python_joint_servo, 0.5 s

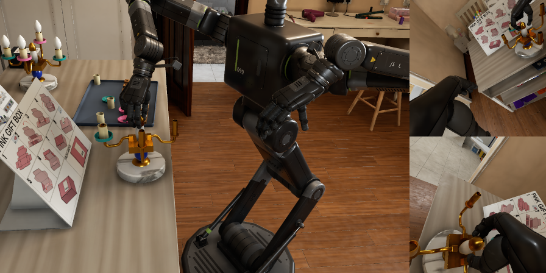R joints 117 39 -122 120 70 -41 53, 424 -77 1043, -1 -1 -100, 78 63 -1, 33, tips 15 23 124, 24 70 126, 6 70 125, -10 39 63, -22 39 58. L joints 68 121 -39 140 116 -63 9, 236 341 1184, 1 0 -100, -94 34 -1, 96, tips 15 12 123, 21 -106 124, 4 -106 125, -13 -107 122, -28 -104 102. Torso joints 360. Base. Camera 857 911 1652, -48 -70 -52, -84 54 5
right.servo_j([2.040, 0.681, -2.126, 2.099, 1.230, -0.720, 0.927])
right.gripper.move(0.033)
right.move_thumb(0.015, 0.023, 0.124)
right.move_index(0.024, 0.070, 0.126)
right.move_middle(0.006, 0.070, 0.125)
right.move_ring(-0.010, 0.039, 0.063)
right.move_little(-0.022, 0.039, 0.058)
left.servo_j([1.191, 2.110, -0.688, 2.450, 2.031, -1.104, 0.150])
left.gripper.move(0.096)
left.move_thumb(0.015, 0.012, 0.123)
left.move_index(0.021, -0.106, 0.124)
left.move_middle(0.004, -0.106, 0.125)
left.move_ring(-0.013, -0.107, 0.122)
left.move_little(-0.028, -0.104, 0.102)
torso.move(0.360)
base.move(0.000, 0.000, 0.000)

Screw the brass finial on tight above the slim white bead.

right.servo_j([1.783, 0.758, -1.836, 1.866, 1.897, -0.802, -0.368])
right.gripper.move(0.032)
right.move_thumb(0.015, 0.022, 0.123)
right.move_ring(-0.010, 0.040, 0.065)
right.move_little(-0.021, 0.040, 0.058)
left.servo_j([1.191, 2.110, -0.686, 2.448, 2.032, -1.106, 0.150])
torso.move(0.359)
